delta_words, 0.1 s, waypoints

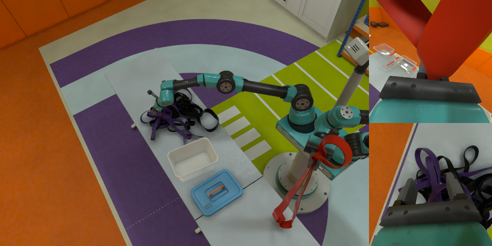R -359 1642 1181, -52 82 22, 41 1 91, 65. L 362 1044 458, -48 4 -87, -87 0 48, 11. Camera 1805, -8 84 54, 100 10 0

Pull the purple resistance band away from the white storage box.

R left 9 down 50 near 13 tipaway 1 ccw 1 tipleft 1 open 20 L up 1 tipaway 0 close 4
